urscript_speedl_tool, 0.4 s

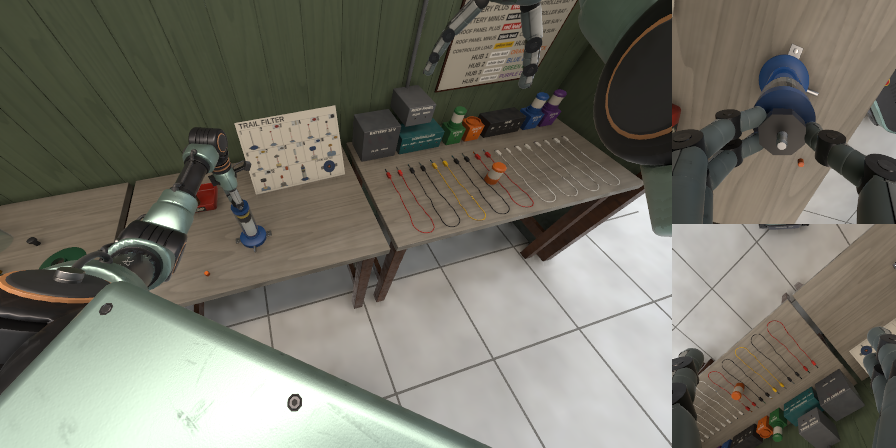R 229 195 448, 0 100 0, -93 0 37, 126, tips 0 -75 146, 12 74 147, -12 74 147. L -324 648 556, 0 100 1, 57 1 -82, 27, tips 0 22 144, 12 -22 146, -12 -22 146. Base. Camera 865, 0 81 58, 100 0 0

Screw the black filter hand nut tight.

speedl(in_tool([0.000, 0.000, 0.000, 0.00, 0.00, 0.00]), a=5) # right
rq_move(0) # right
set_thumb([0.000, 0.000, 0.000]) # right
set_index([0.000, 0.000, 0.000]) # right
set_middle([0.000, 0.000, 0.000]) # right
speedl(in_tool([-0.004, 0.000, 0.001, -0.01, 0.00, 2.06]), a=5) # left
rq_move(230) # left
set_thumb([0.000, 0.000, 0.000]) # left
set_index([0.000, 0.000, 0.000]) # left
set_middle([0.000, 0.000, 0.000]) # left
set_base([0.000, 0.000, 0.000])
